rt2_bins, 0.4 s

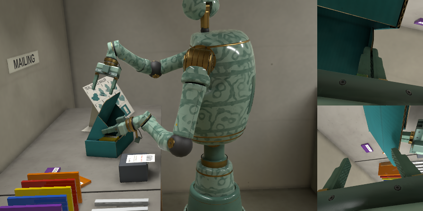R 528 26 303, 23 42 -88, -97 2 -25, 80. L 491 125 128, 96 -1 -26, 1 100 -1, 2. Base. Camera -97 1493 634, 23 -94 -26, -97 -22 -5

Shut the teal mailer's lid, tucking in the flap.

0 120 129 112 126 132 129 71 128 128 128 128 128 128 255 128 128 128
